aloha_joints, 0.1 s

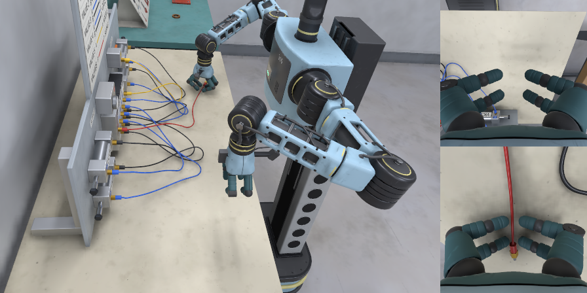R joints 90 101 -120 129 70 -67 57, 291 -385 -8, 0 0 -100, 90 -43 0, 12, tips 19 -14 109, 19 15 109, -19 14 109, -19 -14 109. L joints 95 105 -82 136 99 -100 -58, 294 374 191, 0 0 -100, 1 100 0, 28, tips 19 22 109, 19 -22 109, -19 -22 109, -19 22 109. Torso joints 685. Base. Camera 475 963 842, -17 -74 -65, -99 13 11
[1.663, 1.829, -1.425, 2.381, 1.725, -1.750, -1.019, 0.25, 0.019, 0.022, 0.109, 0.019, -0.022, 0.109, -0.019, -0.022, 0.109, -0.019, 0.022, 0.109, 1.573, 1.764, -2.096, 2.250, 1.226, -1.168, 0.997, 0.11, 0.019, -0.014, 0.109, 0.019, 0.015, 0.109, -0.019, 0.014, 0.109, -0.019, -0.014, 0.109, 0.685, 0.000, 0.000, 0.000]

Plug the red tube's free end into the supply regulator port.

[1.663, 1.827, -1.424, 2.381, 1.726, -1.752, -1.017, 0.25, 0.019, 0.022, 0.109, 0.019, -0.022, 0.109, -0.019, -0.022, 0.109, -0.019, 0.022, 0.109, 1.571, 1.762, -2.100, 2.247, 1.225, -1.163, 0.997, 0.03, 0.019, -0.009, 0.109, 0.019, 0.010, 0.109, -0.019, 0.010, 0.109, -0.019, -0.010, 0.109, 0.685, 0.000, 0.000, 0.000]
